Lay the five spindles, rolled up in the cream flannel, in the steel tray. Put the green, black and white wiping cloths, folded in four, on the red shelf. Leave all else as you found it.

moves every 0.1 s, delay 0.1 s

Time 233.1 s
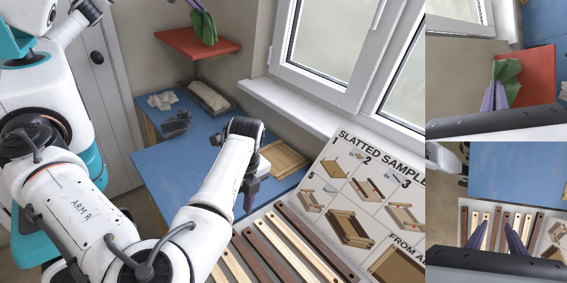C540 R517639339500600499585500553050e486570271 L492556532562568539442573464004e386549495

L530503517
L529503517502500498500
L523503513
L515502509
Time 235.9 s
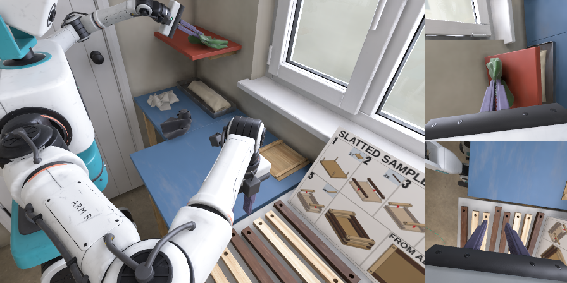C540 R517639339500600499585500553050e486570271 L486580527572553545456585472004e365565501

L490510494
L490510493
L489509493
L490508494
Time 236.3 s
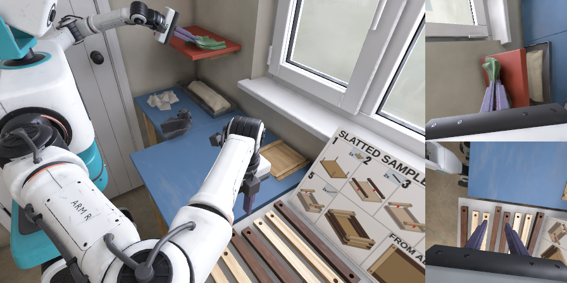C540 R517639339500600499585500553050e486570271 L481584524573550546457586473004e359568501

L492507496
L495505497
L497502498
L499500499500500499500
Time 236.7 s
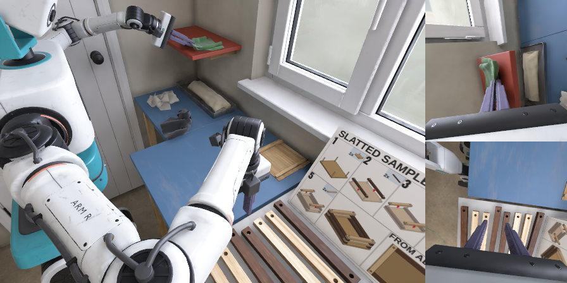C540 R517639339500600499585500553050e486570271 L478587522573551546457586473004e355569501

L500500500
hold
L500500500500500500515
L500499500501500500508
L500497500501500500515
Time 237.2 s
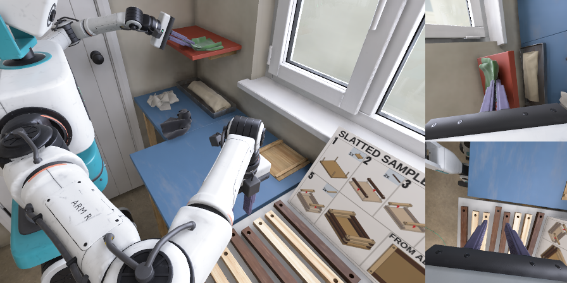C540 R517639339500600499585500553050e486570271 L477587522573550546458587473004e355569501

L500497500
L500497500
hold
L500499500
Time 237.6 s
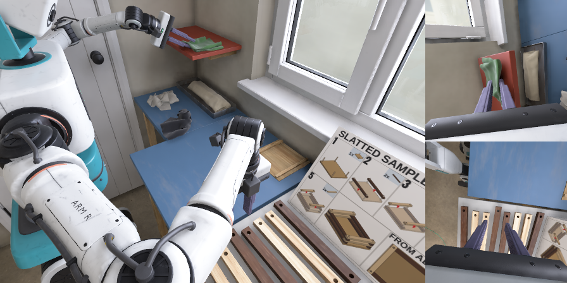C540 R517639339500600499585500553050e486570271 L477586522573550546458587474019e355569501

hold
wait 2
L496500498
L491499495
L487499492
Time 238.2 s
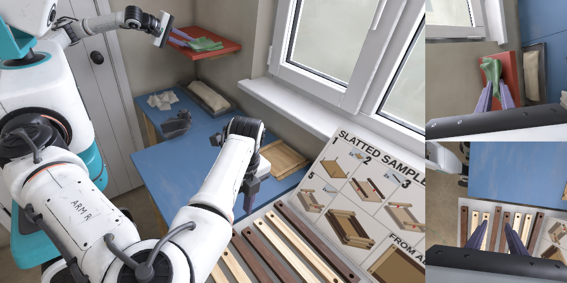C540 R517639339500600499585500553050e486570271 L477586522573550546458587474019e354569501

L484499490
L483499490
L483499490499500501504
L484498490
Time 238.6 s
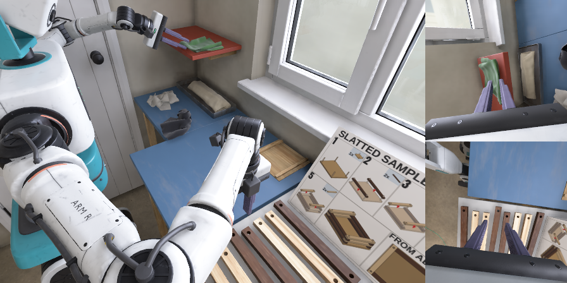C540 R517639339500600499585500553050e486570271 L470585518573550546458587474019e348569500

L484496491498500502508
L486493494497500505500
L488490496495500508507
L489487497494500509500e507489501
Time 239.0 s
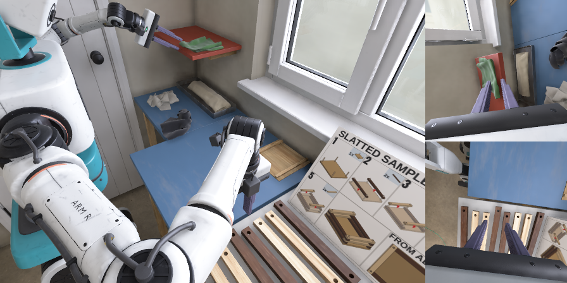C540 R517639339500600499585500553050e486570271 L463584514571554545455584471027e344568499

L489487497494500510507e511486501
L489487498494500510500
L489487497494500510507
L488486497495500510500
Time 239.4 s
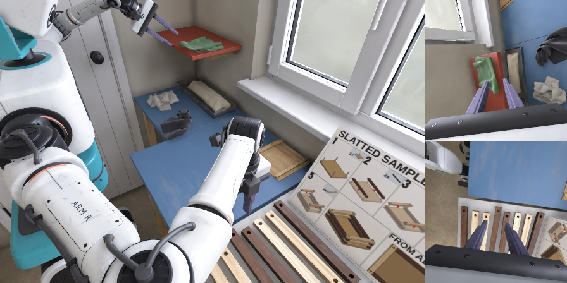C540 R517639339500600499585500553050e486570271 L458578513563567539443574464040e348563499

L489487497495500509503
L492489498496500507500
L494493499497500505500
L497497499
